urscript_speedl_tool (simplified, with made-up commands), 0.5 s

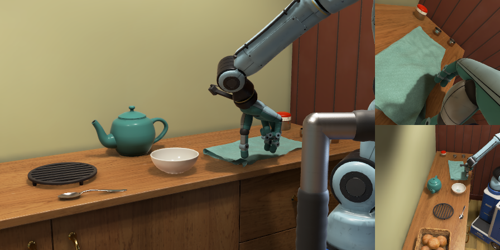R 200 393 1440, 0 100 0, 78 0 63, 85, tips 18 4 148, 28 107 149, 7 107 149, -12 48 79, -26 46 71. Camera 433, 0 22 98, 100 1 0

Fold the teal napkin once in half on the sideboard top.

speedl(in_tool([0.001, 0.000, 0.034, 0.00, 0.00, -0.01]), a=5)
rq_move(65)
set_thumb([0.000, 0.000, 0.000])
set_index([0.000, 0.000, 0.000])
set_middle([0.000, 0.000, 0.000])
set_ring([0.000, 0.000, 0.000])
set_little([0.000, 0.000, 0.000])
